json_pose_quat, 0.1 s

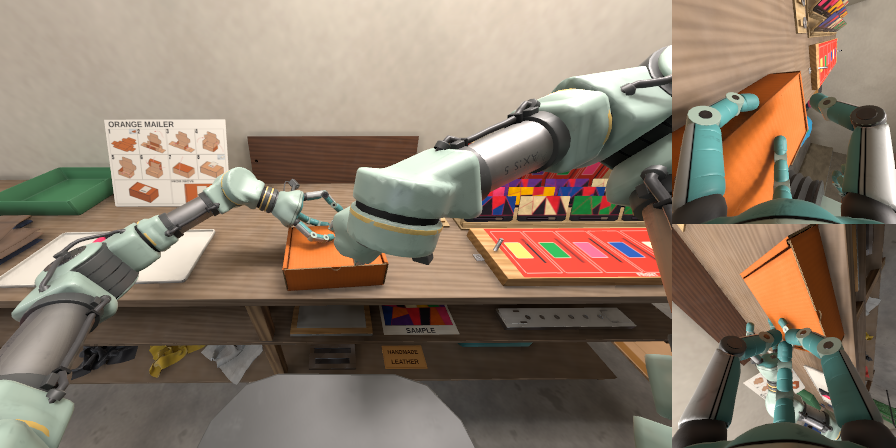R 436 -30 169, 67 9 -74, -49 81 -34, 5, tips 0 -11 146, 9 5 147, -8 6 147. L 576 15 100, 7 -88 -47, 33 -42 84, 65, tips 0 41 146, 35 -20 146, -32 -25 146. Base. Head 0 37. Camera 112 1 452, 79 0 -61, 0 -100 0
{"right": {"position": [0.436, -0.030, 0.169], "rotation": [0.355, -0.304, 0.881, -0.069], "gripper": 0.005, "thumb": [0.000, -0.011, 0.146], "index": [0.009, 0.005, 0.147], "middle": [-0.008, 0.006, 0.147]}, "left": {"position": [0.576, 0.015, 0.100], "rotation": [0.514, 0.840, 0.163, -0.058], "gripper": 0.065, "thumb": [0.000, 0.041, 0.146], "index": [0.035, -0.020, 0.146], "middle": [-0.032, -0.025, 0.146]}, "base": [0.000, 0.000, 0.000], "head": [0.001, 0.650]}

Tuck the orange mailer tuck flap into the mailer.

{"right": {"position": [0.437, -0.037, 0.172], "rotation": [0.355, -0.305, 0.881, -0.069], "gripper": 0.001, "thumb": [0.000, -0.010, 0.145], "index": [0.005, 0.003, 0.145], "middle": [-0.004, 0.003, 0.145]}, "left": {"position": [0.587, 0.047, 0.137], "rotation": [0.511, 0.836, 0.186, -0.076], "gripper": 0.070, "index": [0.035, -0.021, 0.146], "middle": [-0.036, -0.031, 0.147]}}
